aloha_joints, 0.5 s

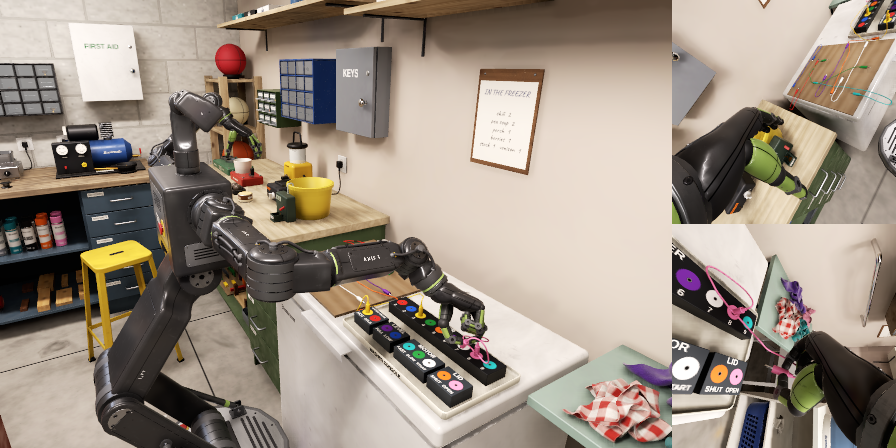R joints 71 93 -76 92 47 -61 23, 407 -681 143, -17 -49 -86, 93 -36 2, 1, tips 18 34 106, 19 56 108, 7 45 63, -10 42 56, -22 42 51. L joints 97 94 -47 111 114 -99 -2, 300 398 367, -1 0 -100, -87 49 1, 96, tips 15 12 123, 21 -106 124, 4 -106 125, -13 -107 122, -28 -104 102. Torso joints 428. Base. Camera -200 -1198 686, 46 82 -34, 87 -49 0
[1.696, 1.639, -0.828, 1.943, 1.997, -1.730, -0.032, 1.00, 0.015, 0.012, 0.123, 0.021, -0.106, 0.124, 0.004, -0.106, 0.125, -0.013, -0.107, 0.122, -0.028, -0.104, 0.102, 1.241, 1.618, -1.322, 1.603, 0.829, -1.062, 0.404, 0.01, 0.018, 0.034, 0.106, 0.019, 0.056, 0.108, 0.007, 0.045, 0.063, -0.010, 0.042, 0.056, -0.022, 0.042, 0.051, 0.428, 0.000, 0.000, 0.000]

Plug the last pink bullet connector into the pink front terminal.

[1.696, 1.639, -0.828, 1.943, 1.997, -1.730, -0.032, 1.00, 0.015, 0.012, 0.123, 0.021, -0.106, 0.124, 0.004, -0.106, 0.125, -0.013, -0.107, 0.122, -0.028, -0.104, 0.102, 1.120, 1.650, -1.437, 1.569, 0.714, -0.801, 0.460, 0.00, 0.018, 0.041, 0.103, 0.020, 0.048, 0.104, 0.007, 0.045, 0.062, -0.010, 0.042, 0.056, -0.022, 0.042, 0.051, 0.428, 0.000, 0.000, 0.000]
